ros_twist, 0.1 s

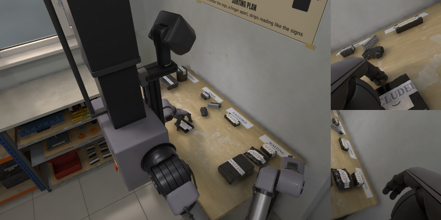R 499 -310 224, 31 3 -95, 75 61 26, 73, tips 15 3 125, 24 90 125, 5 90 125, -11 40 66, -27 38 60. L 406 330 16, 4 -17 -99, -98 -21 0, 94, tips 15 8 124, 26 -102 126, 5 -101 125, -11 -40 66, -27 -37 59. Base. Camera -110 -586 1075, 30 69 -66, 88 -47 -9

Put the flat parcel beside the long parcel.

right_twist: {linear: {x: 0.000, y: 0.000, z: 0.000}, angular: {x: 0.00, y: 0.00, z: 0.00}}
right_gripper: {position: 0.073}
right_thumb: {thumb_x: 0.000, thumb_y: 0.000, thumb_z: 0.000}
right_index: {index_x: 0.000, index_y: 0.000, index_z: 0.000}
right_middle: {middle_x: 0.000, middle_y: 0.000, middle_z: 0.000}
right_ring: {ring_x: 0.000, ring_y: 0.000, ring_z: 0.000}
right_little: {little_x: 0.000, little_y: 0.000, little_z: 0.000}
left_twist: {linear: {x: 0.000, y: 0.000, z: 0.000}, angular: {x: 0.00, y: 0.00, z: 0.00}}
left_gripper: {position: 0.081}
left_thumb: {thumb_x: 0.001, thumb_y: -0.037, thumb_z: 0.001}
left_index: {index_x: -0.010, index_y: 0.040, index_z: 0.000}
left_middle: {middle_x: 0.000, middle_y: 0.031, middle_z: 0.000}
left_ring: {ring_x: 0.000, ring_y: 0.000, ring_z: 0.000}
left_little: {little_x: 0.000, little_y: 0.000, little_z: 0.000}
cmd_vel: {linear: {x: 0.000, y: 0.000}, angular: {z: 0.00}}
